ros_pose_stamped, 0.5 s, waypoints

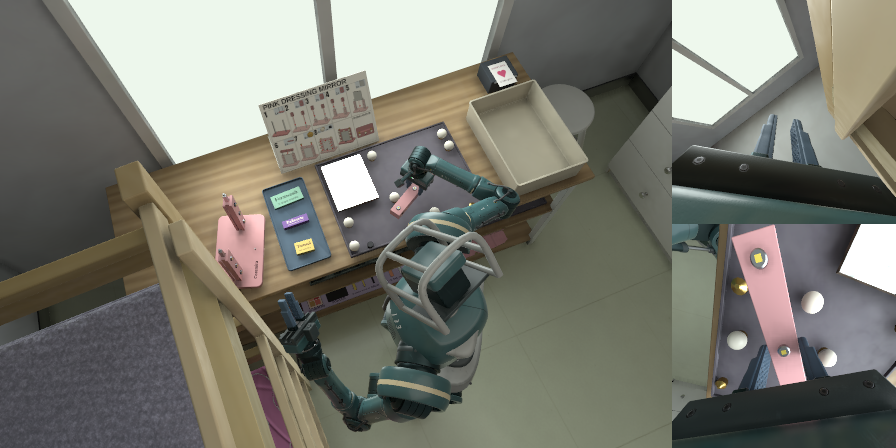R 145 -526 114, 0 1 -100, 90 -43 -1, 39. L 395 89 567, 44 -57 69, 24 82 53, 20. Base. Camera 126 387 1800, 15 -39 -91, -97 -23 -6
right_pose: {position: {x: 0.1449, y: -0.5263, z: 0.1137}, orientation: {x: -0.847, y: -0.532, z: -0.002, w: 0.006}}
right_gripper: {position: 0.0394}
left_pose: {position: {x: 0.3952, y: 0.0893, z: 0.5671}, orientation: {x: 0.300, y: 0.257, z: -0.046, w: 0.917}}
left_gripper: {position: 0.0204}
base: {forward: 0.0000, left: 0.0000, turn_left: 0.000}

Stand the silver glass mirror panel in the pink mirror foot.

right_pose: {position: {x: 0.1155, y: -0.5712, z: 0.0953}, orientation: {x: -0.774, y: -0.634, z: 0.001, w: 0.000}}
right_gripper: {position: 0.0295}
left_pose: {position: {x: 0.3952, y: 0.0893, z: 0.5670}, orientation: {x: 0.300, y: 0.257, z: -0.046, w: 0.917}}
